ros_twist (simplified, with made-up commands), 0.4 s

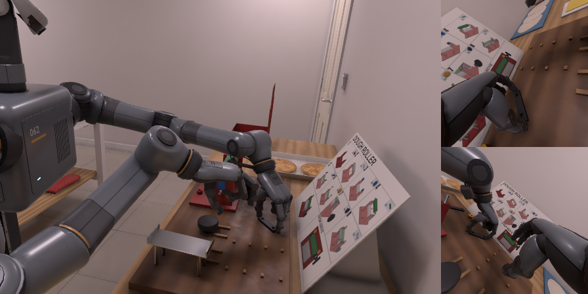R 581 -96 154, 37 6 -93, 92 14 38, 56, tips 17 10 123, 27 83 125, 6 83 125, -13 41 67. L 698 26 36, 0 0 -100, -60 80 0, 45, tips 16 -4 124, 27 -87 125, 6 -44 72, -13 -41 64. Camera 522 -720 509, 3 94 -33, 100 0 7

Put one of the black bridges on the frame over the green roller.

right_twist: {linear: {x: 0.000, y: 0.000, z: 0.000}, angular: {x: 0.00, y: 0.00, z: 0.00}}
right_gripper: {position: 0.056}
right_thumb: {thumb_x: 0.000, thumb_y: 0.000, thumb_z: 0.000}
right_index: {index_x: 0.000, index_y: 0.000, index_z: 0.000}
right_middle: {middle_x: 0.000, middle_y: 0.000, middle_z: 0.000}
right_ring: {ring_x: 0.000, ring_y: 0.000, ring_z: 0.000}
left_twist: {linear: {x: -0.005, y: 0.002, z: 0.062}, angular: {x: 0.00, y: 0.00, z: 0.02}}
left_gripper: {position: 0.030}
left_thumb: {thumb_x: 0.000, thumb_y: 0.000, thumb_z: 0.000}
left_index: {index_x: 0.000, index_y: 0.000, index_z: 0.000}
left_middle: {middle_x: 0.000, middle_y: 0.000, middle_z: -0.007}
left_ring: {ring_x: 0.000, ring_y: 0.000, ring_z: -0.008}
